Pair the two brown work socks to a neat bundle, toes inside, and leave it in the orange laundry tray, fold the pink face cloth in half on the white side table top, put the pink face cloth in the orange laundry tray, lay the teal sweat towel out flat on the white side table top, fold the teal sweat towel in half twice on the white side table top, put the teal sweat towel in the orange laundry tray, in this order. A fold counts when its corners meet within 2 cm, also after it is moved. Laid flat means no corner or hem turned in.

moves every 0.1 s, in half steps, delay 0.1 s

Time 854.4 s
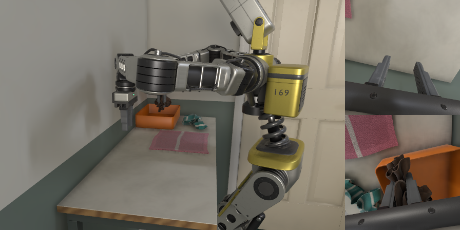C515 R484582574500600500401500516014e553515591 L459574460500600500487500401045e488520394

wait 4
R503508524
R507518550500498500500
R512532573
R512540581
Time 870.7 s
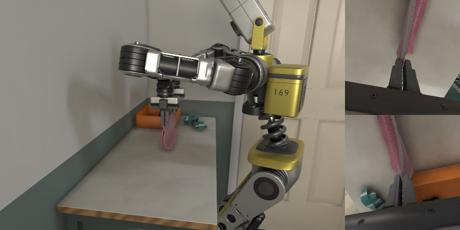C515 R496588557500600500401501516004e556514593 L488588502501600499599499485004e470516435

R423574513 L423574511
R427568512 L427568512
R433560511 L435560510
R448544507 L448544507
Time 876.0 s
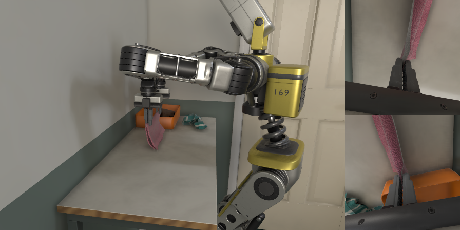C515 R481584558499600500401499516004e547515585 L473584509500600500599500485004e470514438

R498414500 L498414500
R490426502 L490428502
R488444503e494468481 L488444503
R492470502e495480487 L492468502
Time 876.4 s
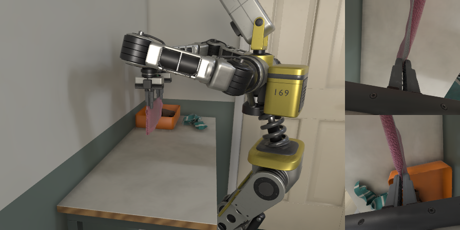C515 R482568558499600499401500516004e549507584 L474568508500600500599500485004e472507436

R496490501e494494493
Re496504499
hold
hold
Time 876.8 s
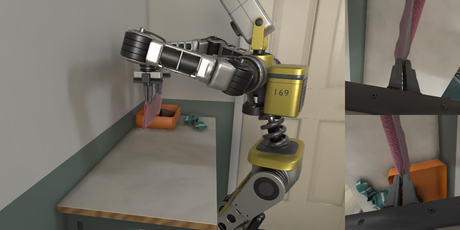C515 R480562558500600500401500516004e549505583 L473562509500600500599500485004e472506436

hold
hold
hold
hold
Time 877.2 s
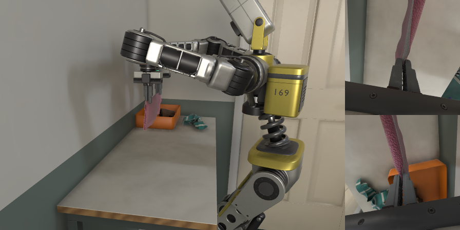C515 R480562558500600500401500516004e549505583 L473562509500600500599500485004e472506436

hold
hold
hold
hold
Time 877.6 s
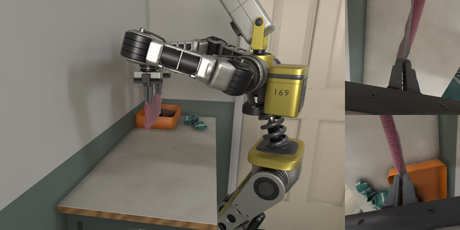C515 R480562558500600500401500516004e549505583 L473562509500600500599500485004e472506436

hold
hold
hold
hold
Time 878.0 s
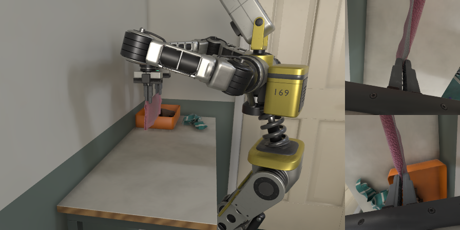C515 R480562558500600500401500516004e549505583 L473562509500600500599500485004e472506436

hold
hold
hold
hold
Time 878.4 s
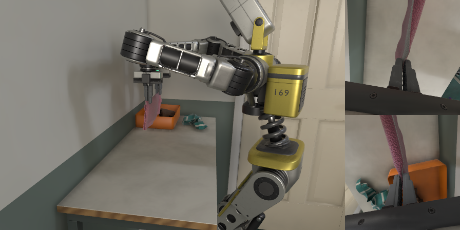C515 R480562558500600500401500516004e549505583 L473562509500600500599500485004e472506436

hold
hold
hold
hold
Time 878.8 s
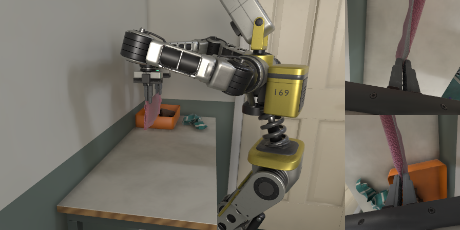C515 R480562558500600500401500516004e549505583 L473562509500600500599500485004e472506436

hold
hold
hold
hold
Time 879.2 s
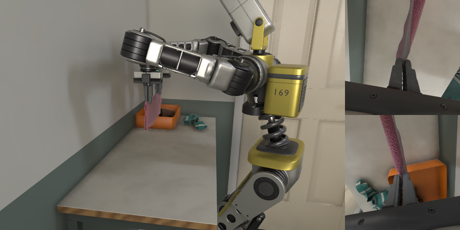C515 R480562558500600500401500516004e549505583 L473562509500600500599500485004e472506436

hold
R501500504 L498500502
R497500523502500502500 L495500524501500504500
R492500549503500505500 L492500549502500508500
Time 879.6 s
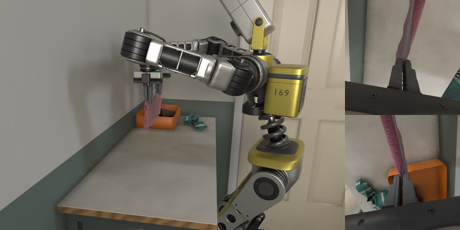C515 R481562559500600500401500516004e549505583 L472562509500600500599500485004e472506437

R488500576503500512500 L490500574505500511500
R487500591503500516500 L487500589507500515500
R487500597505500515500 L485502598508500517500e510492584
R485500600506500517500 L483502600508500517500e517490584
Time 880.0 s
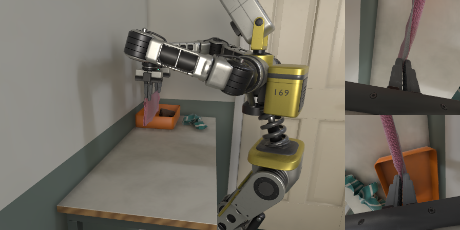C515 R478562575491600502402491516004e553506588 L470562525491600504598509485004e472505449

R483500600506500517500 L483500600510500516500
R484500602506500517500 L483500600510500516500
R483500600506500517500 L483500600508500517500
R485500600506500517500 L484500602508500519500
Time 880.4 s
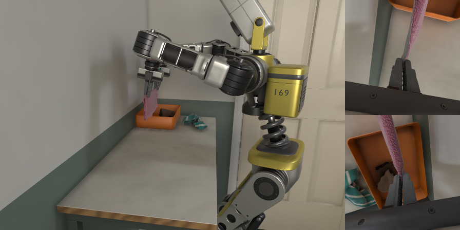C515 R475562594481598506403481515004e558509593 L467563544482598509597519486004e477504467

R485500600506500517500 L484500602508500519500
R485500600506500517500 L483500600510500518500
R485500598506500517500 L483500598510500516500
R484500596506500517500 L483500596508498517500
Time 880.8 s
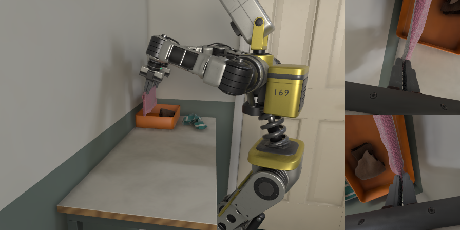C515 R472562618468594509406467514004e560513596 L464563568470594515594532488004e485508486

R485498581505500515500 L484500584505498515500
R489500562505500511500 L488500564505500513500
R493500534 L491498535
hold
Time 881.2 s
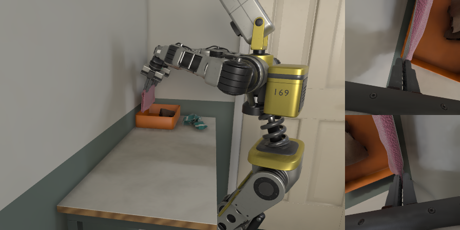C515 R470562632461591512410459512004e557517594 L462563583462591518591540490004e501515503

hold
hold
R500498500500502502500
L500500500500500502500
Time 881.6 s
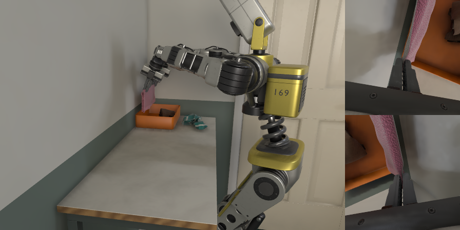C515 R470563634460591512410459512004e555518593 L461563584461590518590541490004e503516505

hold
R500500500
hold
R500500502
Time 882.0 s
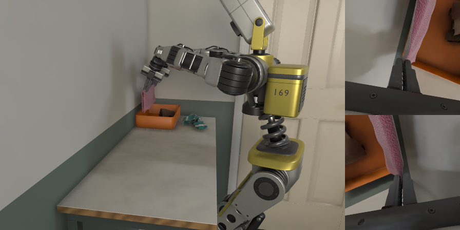C515 R470562634460591513410458513004e556517594 L461563584460590519590542490004e503516505

hold
hold
hold
hold
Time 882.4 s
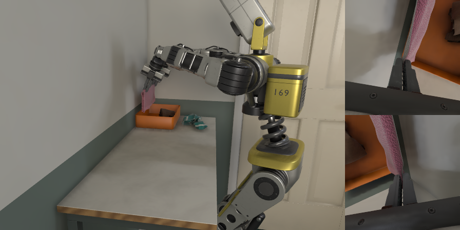C515 R470562634460591513410458513004e556517594 L461563584460590519590542490004e503516505

hold
hold
hold
hold
hold
